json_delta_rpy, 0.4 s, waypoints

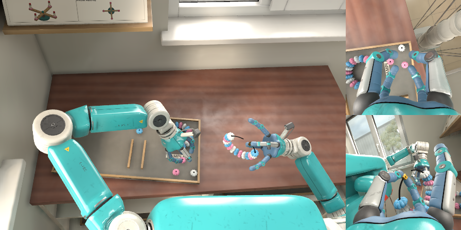R 343 -104 225, -16 89 42, 38 45 -81, 6, tips 0 -9 123, 76 0 122, 0 10 123, -76 0 122. L 354 100 133, -18 -46 -87, -80 -44 40, 33, tips 0 23 123, 23 0 123, 0 -23 123, -23 0 123. Base. Camera -138 196 1080, 57 -5 -82, -3 -100 4

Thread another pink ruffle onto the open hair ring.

{"right": {"position": {"x": 0.4, "y": -0.2, "z": -0.2}, "grip": 0.00, "thumb": {"thumb_x": 0.0, "thumb_y": 6.3, "thumb_z": -3.3}, "index": {"index_x": -0.7, "index_y": 0.0, "index_z": -0.2}, "middle": {"middle_x": 0.0, "middle_y": -9.7, "middle_z": -4.9}, "ring": {"ring_x": 0.6, "ring_y": 0.0, "ring_z": 0.4}}, "left": {"position": {"x": -8.1, "y": 23.1, "z": -64.1}, "rotation": {"roll": 25.6, "pitch": -10.0, "yaw": 4.2}, "grip": 0.27, "thumb": {"thumb_x": 0.0, "thumb_y": 0.2, "thumb_z": 0.1}, "index": {"index_x": 0.3, "index_y": 0.0, "index_z": 0.2}, "middle": {"middle_x": 0.0, "middle_y": -0.6, "middle_z": 0.2}, "ring": {"ring_x": -0.5, "ring_y": 0.0, "ring_z": 0.7}}}
